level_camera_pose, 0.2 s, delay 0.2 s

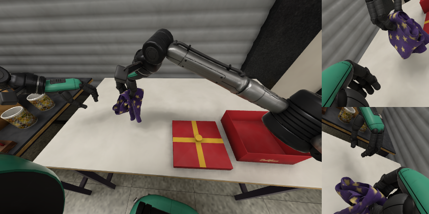R -124 253 315, -10 99 7, -85 -12 51, 6, tips 15 47 122, 21 69 125, 3 67 125, -13 62 121, -27 66 110. L -309 292 332, 21 97 14, -77 26 -58, 34, tips 15 -22 125, 21 -71 125, 4 -71 125, -12 -71 122, -28 -73 109. Base. Head 15 37. Camera 1282, -2 71 71, 100 3 0
R469563329490599507415488551006t500500500i500500500m500500500r500500500l500500500 L423573333521597514423526442034t500500500i500500500m500500500r500500500l500500500 B500500500 E500500

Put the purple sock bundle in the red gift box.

R469563329490599507415487551000t503522488i499486496m500491497r500498499 L423573333521597514423525442034r500500499 B505388462
